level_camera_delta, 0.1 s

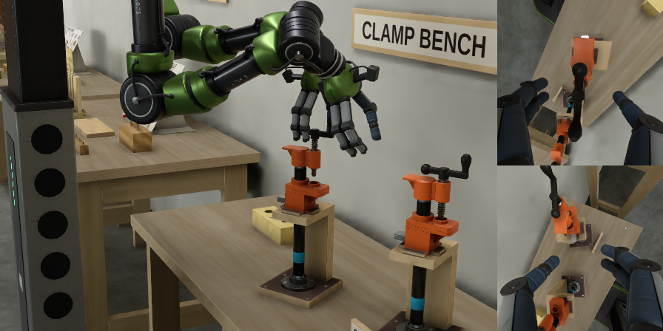R 220 321 1387, 41 91 -11, -56 15 -82, 61, tips 0 -40 146, 12 38 147, -12 38 147. L 146 351 1599, -3 100 -8, 62 8 78, 97, tips 0 59 146, 12 -55 148, -12 -55 148. Base. Camera 736, 0 26 97, 100 0 0

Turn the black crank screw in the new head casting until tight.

R500500500500500500501t500500500i500500500m500500500 L497493499500512501529t500513500i500482499m500482499 B500500500
